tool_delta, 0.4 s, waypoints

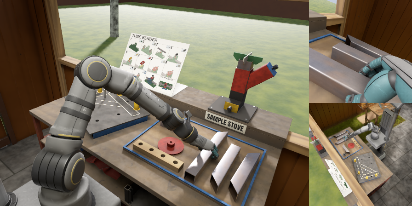R 231 566 642, 31 89 34, 81 -5 -59, 34, tips 13 17 104, 17 63 105, 3 63 105. Base. Camera 604, 2 48 88, 100 -4 0

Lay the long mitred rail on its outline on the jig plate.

R515502474500500500485t503534488i500476493m501488497 B500500500
